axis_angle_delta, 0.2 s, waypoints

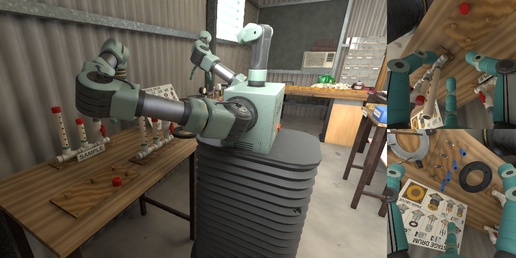R 463 -438 345, 0 0 -100, 0 100 0, 142, tips 0 -82 147, 71 41 147, -71 41 147. L 458 266 255, 1 0 -100, 32 95 0, 51, tips 0 33 146, 29 -17 146, -29 -17 146. Base. Camera -128 761 482, 45 -82 -35, -87 -49 0

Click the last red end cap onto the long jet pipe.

right position: 0.0 0.0 0.0; rotation: -0.40 -0.92 -0.04 0.1
left position: -1.1 5.3 -6.5; rotation: -0.04 0.15 0.99 3.5; gripper: 5.1; thumb: 0.0 0.0 0.0; index: -0.1 0.0 0.0; middle: 0.0 0.0 0.0
base: 0.0 0.0 0.0
